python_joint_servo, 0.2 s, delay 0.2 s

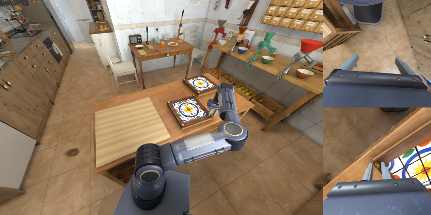R joints -18 -69 -78 61 -74 90 -9, -276 -645 58, 0 0 -100, 100 4 0, 23. L joints -22 10 -1 83 -19 94 21, 404 183 324, 0 0 -100, 0 100 0, 110. Torso joints 513. Base. Head -79 47. Camera -15 -79 667, 13 -67 -73, -98 -20 0
right.servo_j([-0.317, -1.210, -1.368, 1.056, -1.300, 1.570, -0.156])
right.gripper.move(0.023)
left.servo_j([-0.384, 0.173, -0.017, 1.452, -0.323, 1.644, 0.364])
left.gripper.move(0.110)
torso.move(0.513)
base.move(0.000, 0.000, 0.000)
head.move(-1.373, 0.820)

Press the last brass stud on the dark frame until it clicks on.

right.servo_j([-0.309, -1.186, -1.356, 1.044, -1.283, 1.593, -0.164])
